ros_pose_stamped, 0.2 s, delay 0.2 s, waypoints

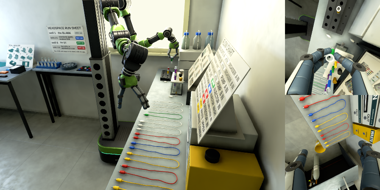R 342 -879 322, 17 -27 -95, 91 -33 26, 126, tips 0 -75 146, 12 74 147, -12 74 147. L 531 104 254, -10 -2 -99, 98 20 -10, 4, tips 0 10 144, 12 -11 146, -12 -11 146. Base. Camera 499 -1583 757, -13 87 -47, 99 13 -3
right_pose: {position: {x: 0.3415, y: -0.8786, z: 0.3223}, orientation: {x: 0.815, y: 0.556, z: -0.006, w: 0.161}}
right_gripper: {position: 0.1261}
right_thumb: {thumb_x: 0.0000, thumb_y: -0.0748, thumb_z: 0.1456}
right_index: {index_x: 0.0115, index_y: 0.0736, index_z: 0.1467}
right_middle: {middle_x: -0.0115, middle_y: 0.0736, middle_z: 0.1467}
left_pose: {position: {x: 0.5314, y: 0.1040, z: 0.2537}, orientation: {x: -0.633, y: -0.773, z: 0.039, w: 0.033}}
left_gripper: {position: 0.0035}
left_thumb: {thumb_x: 0.0000, thumb_y: 0.0099, thumb_z: 0.1442}
left_index: {index_x: 0.0115, index_y: -0.0106, index_z: 0.1463}
left_middle: {middle_x: -0.0115, middle_y: -0.0108, middle_z: 0.1463}
base: {forward: 0.0000, left: 0.0000, turn_left: 0.000}

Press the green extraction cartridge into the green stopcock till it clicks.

right_pose: {position: {x: 0.3418, y: -0.8787, z: 0.3221}, orientation: {x: 0.815, y: 0.556, z: -0.006, w: 0.161}}
left_pose: {position: {x: 0.5687, y: -0.0222, z: 0.2637}, orientation: {x: -0.649, y: -0.759, z: 0.040, w: 0.039}}
left_gripper: {position: 0.0007}
left_thumb: {thumb_x: 0.0000, thumb_y: 0.0014, thumb_z: 0.1402}
left_index: {index_x: 0.0115, index_y: -0.0027, index_z: 0.1433}
left_middle: {middle_x: -0.0115, middle_y: -0.0028, middle_z: 0.1433}
base: {forward: 0.0001, left: -0.0004, turn_left: 0.000}
